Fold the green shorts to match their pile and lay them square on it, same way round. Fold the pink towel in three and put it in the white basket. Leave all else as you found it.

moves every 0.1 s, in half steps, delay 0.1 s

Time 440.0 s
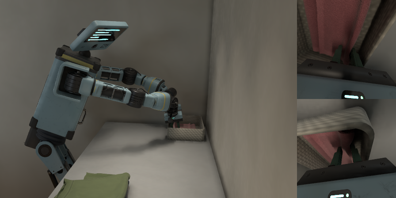C512 R549669803521593529402520507028e485601732 L552669845520598507402519507028e471589859

R498494499 L499494498
R498490499499500502500 L500488500502500501500
R498482499 L498482501
R498476499e508482492 L496478501499500502500
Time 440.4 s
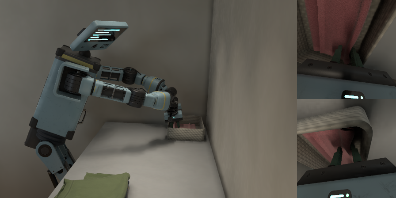C512 R549667802520594529402519507028e486600731 L552667845520598508402519507028e471587860

R498470499502500501500 L498472501
R498468501501500502500 L500466500499500502500
R498466501 L498466499
R500466500500500500503 L498468499499500502503
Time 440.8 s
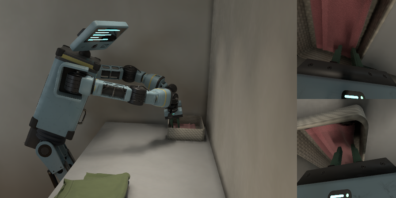C512 R548660803519594530402518507028e487596729 L552660845518598507402518507028e471583862

R502468499499500498500 L500468500501500498500
R502470499499500496504 L502468499501500496504
R504466499500500494500 L506468502500500494500
R508466500500500494504 L508468500500500494504e496474507
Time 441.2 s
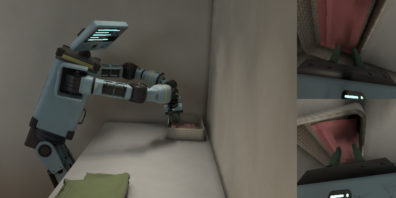C512 R549654802521593529402520507035e489592727 L552653845520598508402520507035e470579864

R510466501500500494500 L511466499500500494500
R513464499500500494503 L513464497500500494503
R517464498500500494500 L515464500500500494500
R517464498500500494504 L517462498500500494504
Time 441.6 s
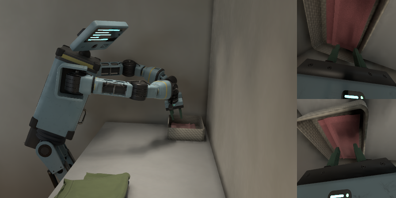C512 R551646802526592529403525507042e489589726 L554646845525597507403524507042e470574865

R519462499500500494500 L519460499500500494500
R521460497500500494504 L521460497500500494504
R523458498500500494500e501472511 L523460498500500494500
R521460499 L523462498500500494500
